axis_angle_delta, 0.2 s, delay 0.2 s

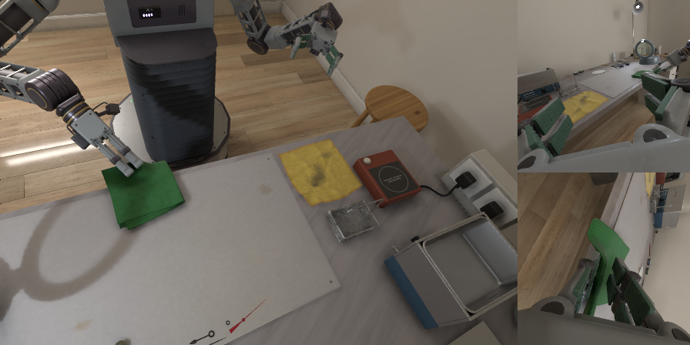R 607 -209 38, 66 50 -57, 61 8 78, 23. L 469 359 154, 76 -65 -7, -63 -76 15, 112. Camera 1093 -167 691, -46 33 -82, 38 91 15

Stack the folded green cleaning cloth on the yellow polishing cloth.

right position: -0.1 0.0 0.1; gripper: 0.0
left rotation: 0.29 -0.95 -0.09 0.1
